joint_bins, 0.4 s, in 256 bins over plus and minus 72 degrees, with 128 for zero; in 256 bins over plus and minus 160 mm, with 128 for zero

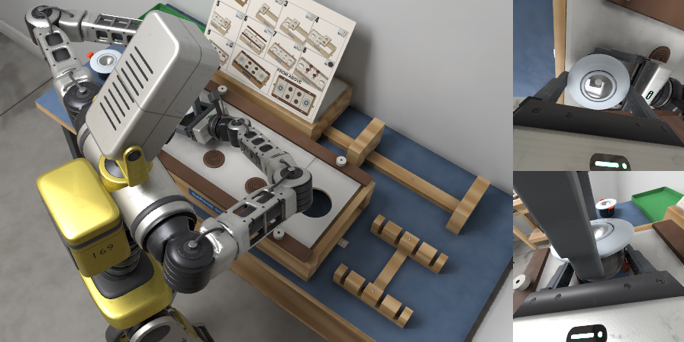R joints 79 -9 -111 74 -8 22 -97, 309 289 967, -31 88 -36, 94 33 0, 86. L joints 92 90 -91 134 -84 80 62, 307 294 1012, 7 -19 -98, 31 -93 21, 101. Torso joints 462. Base. Camera -150 -693 2208, 34 47 -81, 84 -55 3

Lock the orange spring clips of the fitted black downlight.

127 128 130 128 128 128 127 179 128 128 128 128 128 128 128 199 128 128 128 128
